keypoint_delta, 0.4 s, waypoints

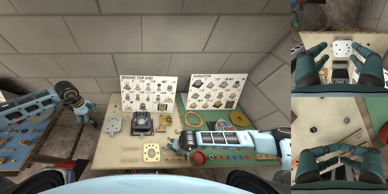R 195 687 122, -1 100 0, 84 0 -54, 0, tips 19 -6 108, 19 7 108, -19 11 109, -19 -10 109. L -325 521 268, 0 100 0, -1 0 100, 57, tips 18 36 131, 19 -37 131, -19 -36 131, -19 37 131. Base. Head 0 52. Camera 1525, 0 79 62, 100 0 0

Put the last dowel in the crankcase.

R510497502509500507492500493t501500499i500499499m500498499r500503499 L500500500500500505500500496t500500500i500499500m500500500r500500500
